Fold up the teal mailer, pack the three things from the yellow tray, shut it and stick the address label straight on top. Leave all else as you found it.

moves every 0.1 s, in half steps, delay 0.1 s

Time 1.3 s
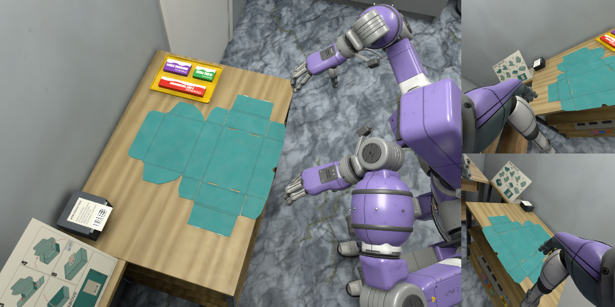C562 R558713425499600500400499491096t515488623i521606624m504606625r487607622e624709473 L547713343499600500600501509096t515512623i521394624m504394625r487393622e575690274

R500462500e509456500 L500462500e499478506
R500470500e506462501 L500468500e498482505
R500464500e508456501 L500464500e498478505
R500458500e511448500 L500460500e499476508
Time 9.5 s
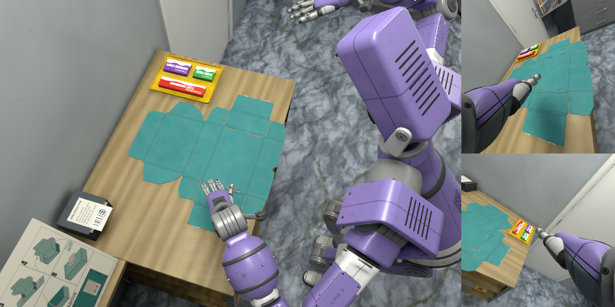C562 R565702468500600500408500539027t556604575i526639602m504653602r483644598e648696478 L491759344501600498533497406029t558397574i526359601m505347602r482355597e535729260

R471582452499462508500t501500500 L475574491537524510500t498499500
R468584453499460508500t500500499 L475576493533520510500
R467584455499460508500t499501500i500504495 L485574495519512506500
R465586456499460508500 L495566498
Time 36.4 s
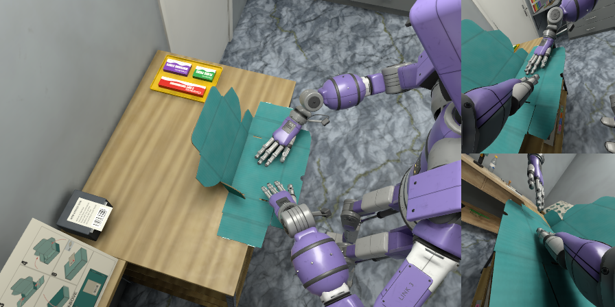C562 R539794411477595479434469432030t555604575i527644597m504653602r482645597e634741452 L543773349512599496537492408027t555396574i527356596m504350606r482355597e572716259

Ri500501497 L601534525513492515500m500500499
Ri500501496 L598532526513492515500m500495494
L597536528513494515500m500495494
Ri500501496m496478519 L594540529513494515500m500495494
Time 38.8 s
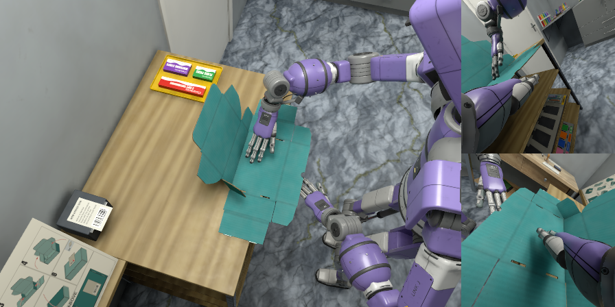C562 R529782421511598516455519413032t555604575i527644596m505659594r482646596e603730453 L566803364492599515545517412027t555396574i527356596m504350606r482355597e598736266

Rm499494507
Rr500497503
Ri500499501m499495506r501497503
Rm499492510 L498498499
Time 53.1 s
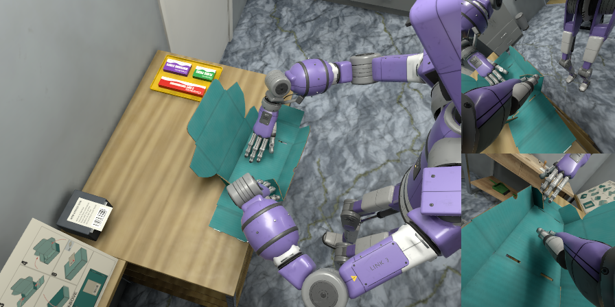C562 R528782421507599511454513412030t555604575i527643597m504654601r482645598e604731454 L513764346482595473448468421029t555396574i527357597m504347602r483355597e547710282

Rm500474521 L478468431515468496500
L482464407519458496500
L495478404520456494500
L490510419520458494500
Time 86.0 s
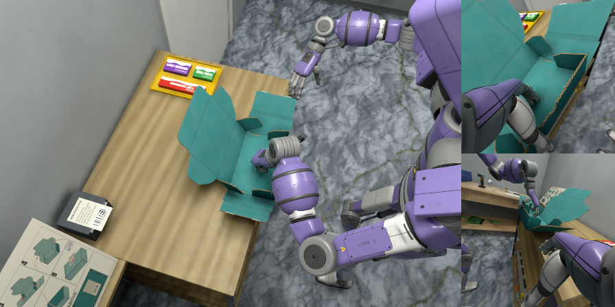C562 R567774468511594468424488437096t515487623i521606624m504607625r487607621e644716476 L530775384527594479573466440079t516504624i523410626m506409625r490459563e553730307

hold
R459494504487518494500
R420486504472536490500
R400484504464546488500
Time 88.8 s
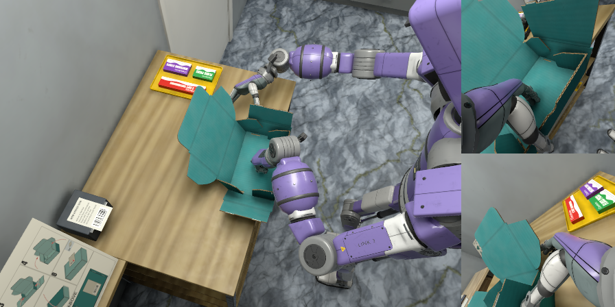C562 R505760436482524405407527524096t515488623i521606624m504606625r487607621e607729457 L529775384526594479573466440079t516505624i523411625m506409625r490460564e553730307

R497502501t502500500
hold
Rt501509502i500493501m500496500r500497500
R502500496499500502500t500514502i500488501m500491500r500491500
R507498494t500517502i500485501m500487501r500488500
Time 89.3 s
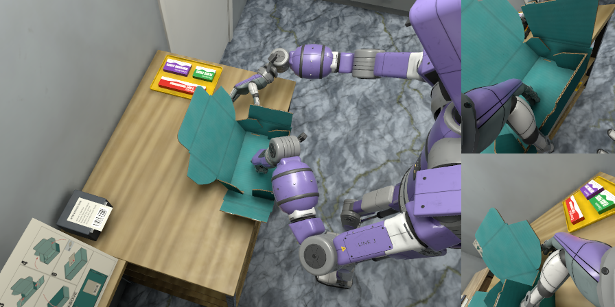C562 R505760436482524405407526524090t515495624i521598625m504602625r487603622e607729457 L529775384526594479573466440080t516505624i523410625m506409625r490460564e553730307

R510498491499498502500t500513500i500488500m500487500r500488500
R510498491499498502500t500510500i500495500m500488500r500488500
R510498491498498504500t500505500i500501500m500494500r500494500
R510498493t500504500m500495500r500495500
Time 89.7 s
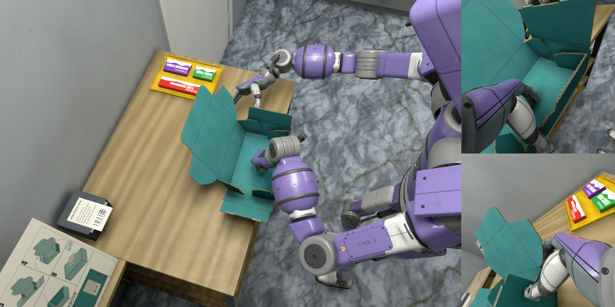C562 R508759434482523404406524523064t515509624i521589625m504587625r487588621e610730458 L529775384526594479573466440080t516505624i523410625m506409625r490460564e553730307

R510498491499498502500i500497500m500501500r500496500
R510498491499498502500m500501500
R510498491498498504500t500501500
R512498492t500501500m500499500r500497500
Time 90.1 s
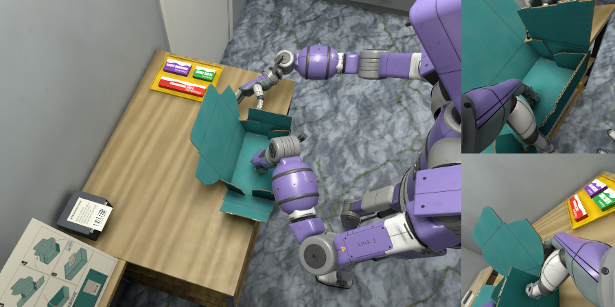C562 R510758432483522404405523522061t515511624i521587625m504587625r487584621e613731458 L529775384526594479573466440080t516505624i523410625m506409625r490460564e553730307

R510496493499498502500t500501500i500498500
R510496493501498503500t500501500
R510498493500498504500i500498500m500499500r500498500
R508498492t500501500
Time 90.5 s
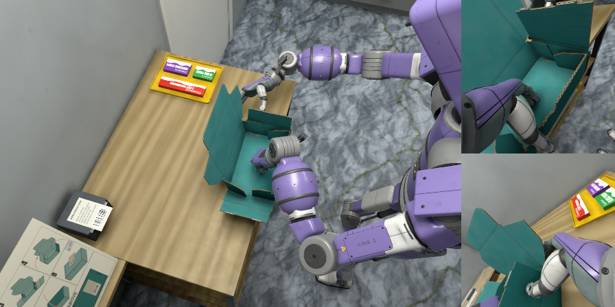C562 R513757431484522404404521521059t515513624i521586625m504586625r487582622e616732459 L529775384527594479573466440079t516505624i523411625m506409625r490460564e553730307

R506498492499498502500i500498500m500499500
R506500492499498502500m500498500r500499500
R505500493i500498500
R503500493499498502500r500499500
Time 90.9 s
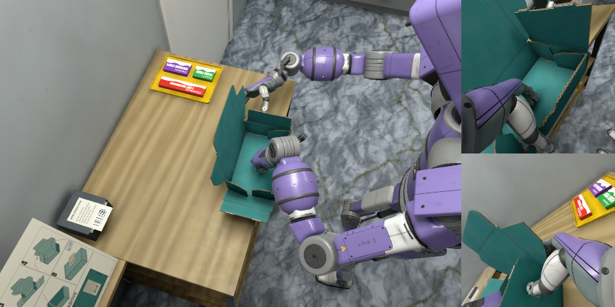C562 R515757430485521404404519520056t515514624i521585625m504585625r487580622e618733459 L529775384526594479573466440080t516505624i523411625m506409625r490460564e553730307

hold
R499500497
hold
hold
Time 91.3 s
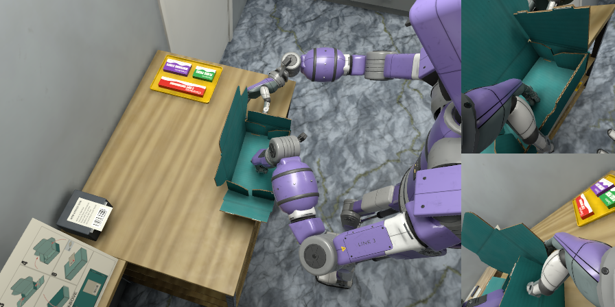C562 R515756429485521403404518519056t515514624i521584625m504585625r487579622e618733459 L529775384526594479573466440079t516505624i523411625m506409625r490460564e553730307

R494502493497502497500
R491502485497504492500
R489504480496504489500t501499500
R487508479494502489500
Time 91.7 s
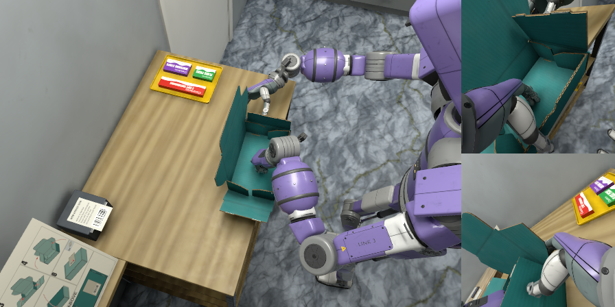C562 R514756428484520403405522520057t514513624i521584625m504585625r487579621e618733459 L529775384526594479573466440079t515505624i523411625m506409625r490460564e553730307

R488512473491500490500t501499500r500505501
R489516467489500491500
R491520465487498494500
R492522468486498496500t500501500r499500501
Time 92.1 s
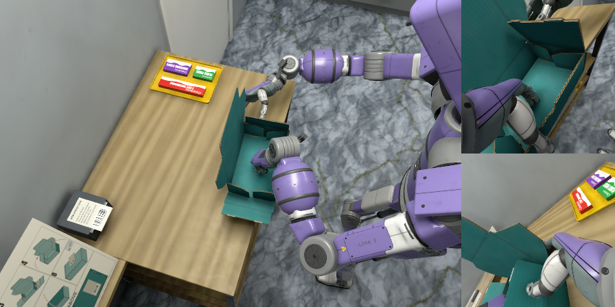C562 R512758425483517403406528521058t515512624i521584625m504585625r488584621e616733457 L529775384526594479573466441079t515506624i522412625m505411625r490460564e553730307

R495516476t500499500r499500500
hold
hold
Rt499502500r500499500
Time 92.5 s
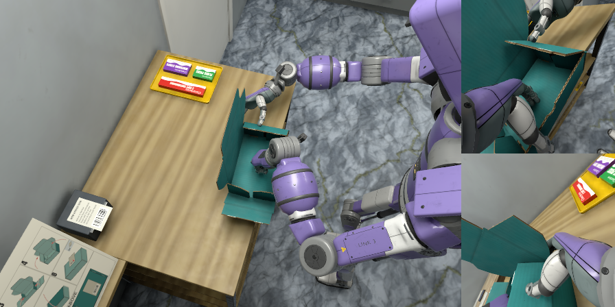C562 R512759422484512402406530519058t516511624i521584625m504585625r487588621e615735455 L529775384526594479573466441079t515506624i522412625m505410625r490460564e553730307

R498506495r500499500 Lt500494501m501497500
R498510490498498504500t499501500 Lt500495501i502496500m501496500r500500501
R496514485497496507500t499499500i500501500m499500500 Li502494500m501495500
R495518482496496509500t499497500r500498500 Lt499496501r500500501
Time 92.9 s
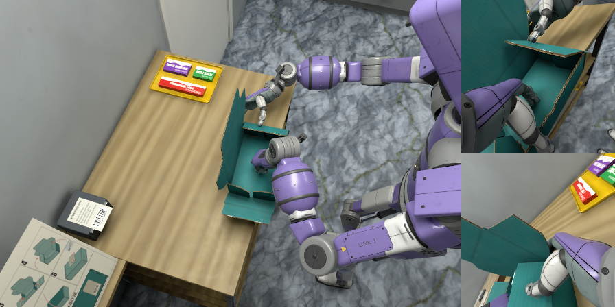C562 R512760421485511402406528518058t516512624i521584625m504585625r487588621e614736453 L529775384527594479573466441079t516505624i522411625m506410625r490460565e553730307

R494518484497496512500 Li502493501m501494501r500500501
R496518485497496512500t497497500i500501500r500498500 L506524496t499495501i502492500m501493500
R497520488497496512500m501500500 Lt500494502i502490500m500493501
R498520490500498515500t496498500 Lt500493501i503489499m500492500
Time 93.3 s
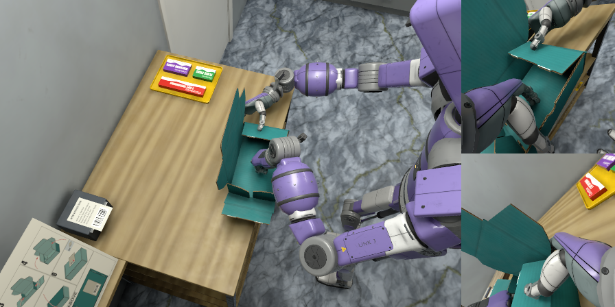C562 R511762418487507401403521514061t518509624i521585625m503585625r487586621e611738448 L529775384527594479573466441081t515506624i522411626m506408625r490460566e553730307

R499520493502498516500t495498500 L506524496t500492501i503488498
R500520496503500517500 L505520498i503487498m500492500
R500518496503500517500t494498500 L505512498t499493501i504486498m500492500
R501516498t493498500 L503506499i504486498m500492501
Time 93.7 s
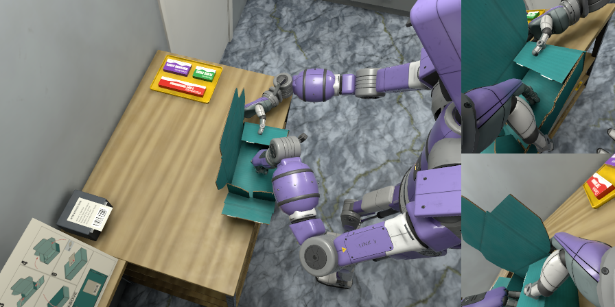C562 R511764417488506401401509513062t521508624i521585625m504585625r487585621e609740444 L530775383527594478573465441079t515501624i523408626m506406625r490460566e553730307

R501514498t490499500 L502494501495502496500i504487498
R501514498501500503500t487500500 L499460497502510501500
Rt486500499 L496422494509518509500t499499500i500498499
Rt484502499 L496400485514522513500t500499500i498505501m500501499
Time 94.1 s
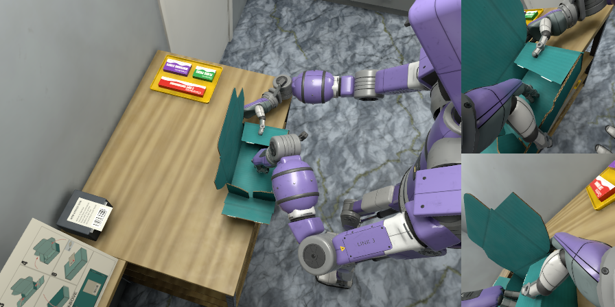C562 R511765417488506401401507512064t522506625i521585625m504585625r487585621e609740444 L530769383525594478570467437084t515497625i526396624m506399626r490460566e551727305

Rt484503499 L497406472513524515500t501492501i497510503m500507500r500499498
Rt483503499 L493420447515524515500t500505500i498507501m500503500r500499500
Rt482503498 L489440421515524515500t500507499m500503500r500500501
Rt482504498 L485466401516522514500e530462373
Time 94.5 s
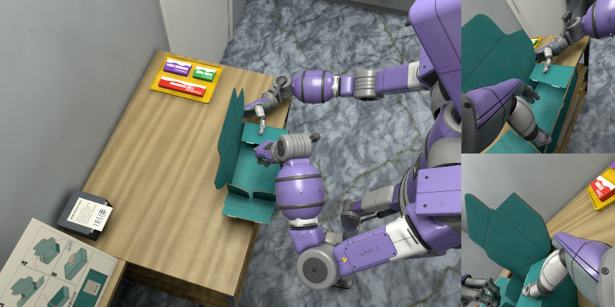C562 R511764417488506401401507512064t520506625i521585625m504585625r487585621e609740444 L528751375511598485562482423077t515497625i523405626m506403626r490459565e550721290

Rt481504498 L480480393514522513500
Rt481504498 L479488390514522513500
Rt481505498 L477490389514522513500
Rt481505498 L476494391514522513500
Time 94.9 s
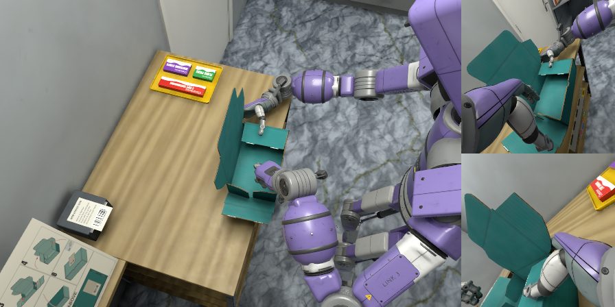C562 R511764417488507401401508512064t518506624i521585625m504585625r487585621e609740445 L524746354498600495550497413082t515502624i523405625m506404625r490460567e562710263

Rt481506497 L472498396516522514500
Rt481506497 L465506406520526515500
Rt481506497 L459516420522530514500
Rt481506498 L453522429524530515500
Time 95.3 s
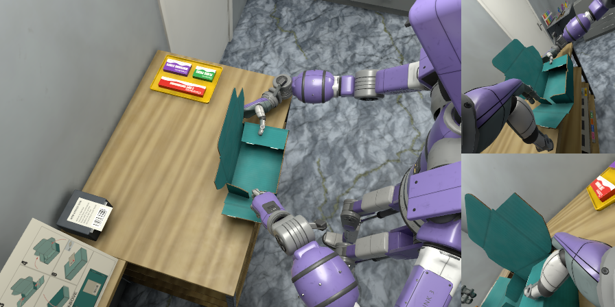C562 R511764416488507401401508512063t517508624i521585625m504585625r487585621e609740445 L518746333489599509533512406082t515502624i523405625m506404625r490460567e575693247

Rt480506498 L451526432526530516500e521506492
L454538447524530515500
L455560463521534516500
L466558483514528513500
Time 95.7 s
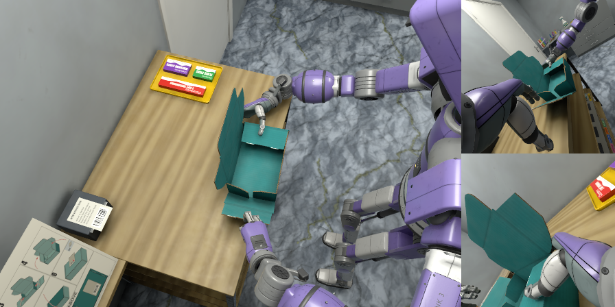C562 R511764417488507401401508513063t516507625i521585625m504585625r487585621e609740444 L508754321482593531507533406082t515502624i523405625m506404625r490460567e577701248

Rt481507497 L482534496508516508500
hold
hold
hold
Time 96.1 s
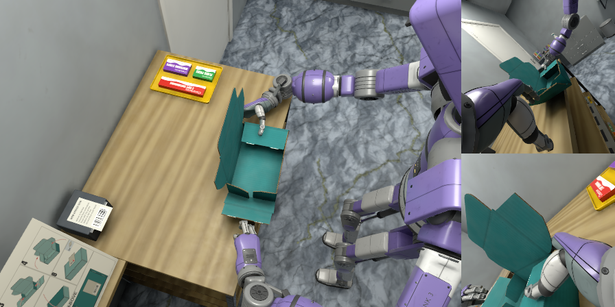C562 R511764417488507401401508513062t516508624i521585625m504585625r487585621e609740444 L506758320481591536499536407082t515502624i523405625m506404625r490460567e576707251

Rt481507497
L497502501
hold
Rt480508497
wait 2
L502522505504504500500t500494500i500506500m500506500
L506544511511506500500t500488500i500512500m500511500
